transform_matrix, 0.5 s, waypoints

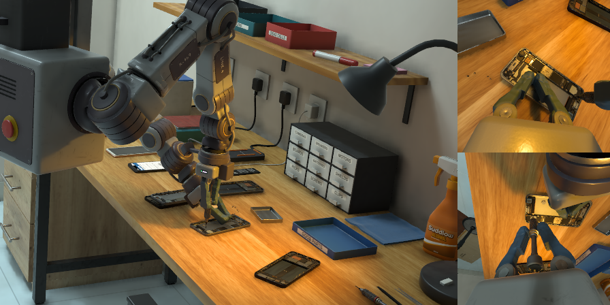R 351 -190 76, 0 0 -100, 98 21 0, 12. L 421 -180 15, 20 -74 -64, -96 -27 0, 0. Base. Camera -850 -1219 688, 74 61 -30, 66 -75 11
right matrix: -0.214 0.977 0.001 0.351 0.977 0.214 -0.001 -0.190 -0.001 0.000 -1.000 0.076; gripper: 0.012
left matrix: 0.169 -0.964 0.205 0.421 -0.614 -0.266 -0.743 -0.180 0.771 0.000 -0.637 0.015; gripper: 0.000
base: 0.000 0.000 0.000

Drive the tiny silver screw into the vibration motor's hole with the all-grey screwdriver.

right matrix: -0.984 0.178 0.000 0.349 0.178 0.984 0.000 -0.188 0.000 0.000 -1.000 0.076; gripper: 0.000
left matrix: 0.172 -0.964 0.203 0.420 -0.619 -0.266 -0.739 -0.180 0.766 0.001 -0.643 0.010
